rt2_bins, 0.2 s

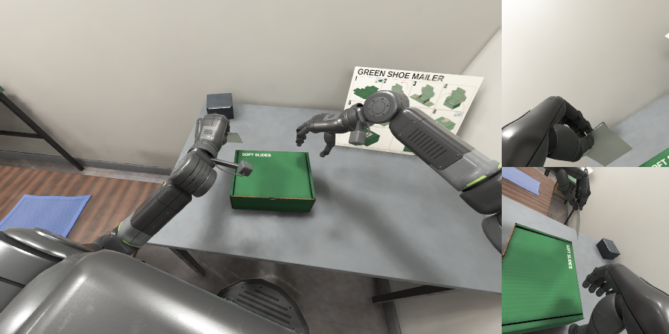R 537 5 172, 2 8 -100, 24 97 8, 60, tips 15 9 124, 21 85 125, 4 84 125, -12 85 121, -27 87 109. L 461 257 221, 66 16 -73, -71 -18 -68, 0, tips 15 -42 124, 21 -52 125, 4 -53 125, -12 -49 120, -28 -49 109. Base. Head 20 51. Camera 74 28 624, 57 22 -79, 35 -94 -1

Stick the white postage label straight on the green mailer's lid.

0 128 128 128 128 128 128 95 128 128 128 128 128 128 128 128 128 128 128 128 128 128 128 113 94 129 129 126 120 255 128 128 128 128 128 128 128 128 128 128 128 128 128 128 128 128 128 128 128 128
